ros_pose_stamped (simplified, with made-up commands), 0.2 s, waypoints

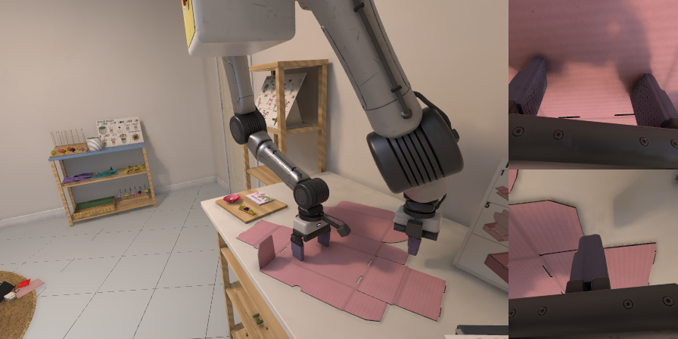R 404 -157 847, 0 0 -100, 58 -82 0, 0. L 179 -19 815, 0 0 -100, -94 -34 0, 94. Base. Camera -136 -646 1293, 23 92 -31, 96 -27 -7
right_pose: {position: {x: 0.4043, y: -0.1567, z: 0.8470}, orientation: {x: -0.953, y: -0.304, z: -0.001, w: 0.001}}
right_gripper: {position: 0.0000}
left_pose: {position: {x: 0.1789, y: -0.0186, z: 0.8148}, orientation: {x: -0.819, y: 0.574, z: 0.000, w: 0.000}}
left_gripper: {position: 0.0938}
base: {forward: 0.0000, left: 0.0000, turn_left: 0.000}

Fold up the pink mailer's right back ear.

right_pose: {position: {x: 0.4048, y: -0.1583, z: 0.8473}, orientation: {x: -0.953, y: -0.303, z: -0.001, w: 0.001}}
right_gripper: {position: 0.0013}
left_pose: {position: {x: 0.1789, y: -0.0187, z: 0.8069}, orientation: {x: -0.821, y: 0.571, z: 0.000, w: 0.000}}
left_gripper: {position: 0.0940}
base: {forward: 0.0000, left: 0.0001, turn_left: 0.000}
